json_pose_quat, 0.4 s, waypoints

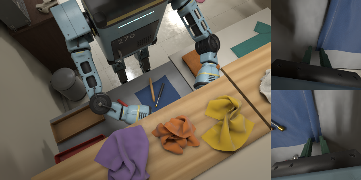R 480 -82 23, -14 0 -99, 99 0 -14, 24. L 503 149 22, -14 1 -99, -99 1 14, 25. Base. Camera 610 -234 1045, -35 13 -93, 47 88 -6
{"right": {"position": [0.480, -0.082, 0.023], "rotation": [0.048, -0.707, -0.704, 0.048], "gripper": 0.024}, "left": {"position": [0.503, 0.149, 0.022], "rotation": [0.047, 0.703, -0.708, -0.050], "gripper": 0.025}, "base": [0.000, 0.000, 0.000]}

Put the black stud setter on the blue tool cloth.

{"right": {"position": [0.477, -0.081, 0.046], "rotation": [-0.001, -0.698, -0.716, 0.002], "gripper": 0.033}, "left": {"position": [0.497, 0.149, 0.041], "rotation": [-0.008, 0.705, -0.710, 0.006]}}
